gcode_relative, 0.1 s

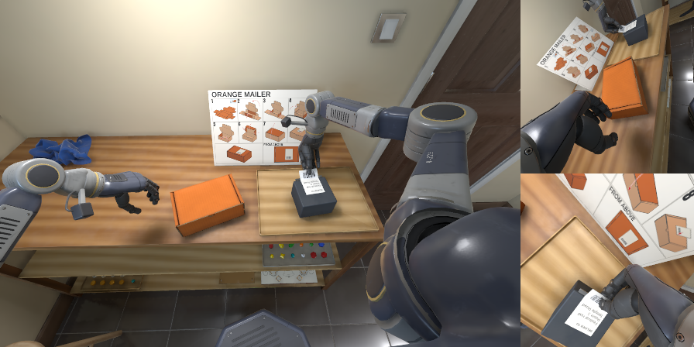R 502 -368 894, -67 13 -73, 71 -13 -69, 0, tips 15 37 125, 21 50 126, 4 53 125, -12 49 122, -28 51 109. L 517 163 946, 0 0 -100, -42 91 0, 31, tips 15 -24 124, 21 -70 125, 4 -69 125, -12 -70 122, -27 -72 109. Base. Head -21 49. Camera 107 -29 1441, 61 -24 -75, -36 -93 0

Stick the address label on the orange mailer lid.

T1 G91 G1 X-2.6 Y0.1 Z8.2 A-0.4 B-1.0 C0.0 S0.0
T1 M100 (thumb) -0.1 4.1 -2.2
T1 M100 (index) 0.1 -2.2 -1.4
T1 M100 (middle) 0.0 -0.5 -1.4
T2 G91 G1 X0.0 Y0.0 Z0.0 A0.0 B0.0 C0.0 S31.2
